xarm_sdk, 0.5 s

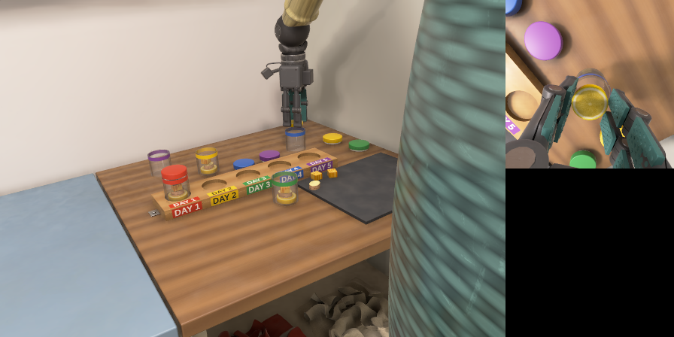R 866 -443 94, 1 0 -100, 50 -86 0, 41. Base. Camera 16 326 447, 74 -54 -40, -61 -79 -8
arm.set_servo_cartesian([866.5, -442.6, 93.8, 179.8, -0.3, 30.3])
arm.set_gripper_position(308)
base.move(0.0, 0.0, 0.0)

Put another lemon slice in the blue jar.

arm.set_servo_cartesian([868.3, -443.8, 82.1, 179.9, -0.4, 29.8])
arm.set_gripper_position(392)
base.move(0.1, 0.0, 0.0)
